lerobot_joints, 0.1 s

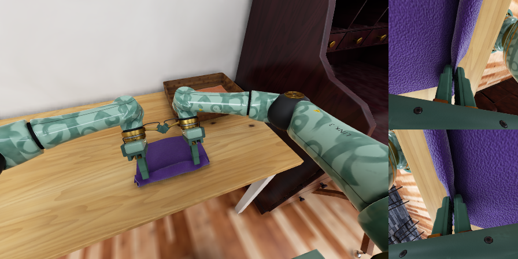R joints 94 18 -93 75 157 -128 11, 464 -92 807, -59 -2 -81, 81 5 -59, 5. L joints 97 20 -98 79 156 -117 11, 453 82 809, -59 -4 -81, -81 -5 59, 6. Torso joints 205. Base. Head -14 46. Camera 205 -20 1239, 68 -17 -72, -25 -97 0
{"right_j1.pos": 93.8, "right_j2.pos": 18.3, "right_j3.pos": -93.0, "right_j4.pos": 75.2, "right_j5.pos": 156.8, "right_j6.pos": -127.6, "right_j7.pos": 10.6, "right_grip.pos": 5, "left_j1.pos": 96.9, "left_j2.pos": 19.9, "left_j3.pos": -97.8, "left_j4.pos": 79.2, "left_j5.pos": 155.9, "left_j6.pos": -116.8, "left_j7.pos": 10.9, "left_grip.pos": 6, "t1.pos": 205.2, "forward.pos": 0.0, "left.pos": 0.0, "turn_left.pos": 0.0, "pan.pos": -14.3, "tilt.pos": 45.8}

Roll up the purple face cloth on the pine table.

{"right_j1.pos": 93.9, "right_j2.pos": 17.8, "right_j3.pos": -93.2, "right_j4.pos": 73.8, "right_j5.pos": 157.1, "right_j6.pos": -128.2, "right_j7.pos": 10.1, "right_grip.pos": 4, "left_j1.pos": 96.9, "left_j2.pos": 19.3, "left_j3.pos": -97.8, "left_j4.pos": 77.6, "left_j5.pos": 156.2, "left_j6.pos": -117.5, "left_j7.pos": 10.3, "left_grip.pos": 7, "t1.pos": 205.0, "forward.pos": 0.1, "left.pos": 0.0, "turn_left.pos": 0.0, "pan.pos": -14.2, "tilt.pos": 45.8}
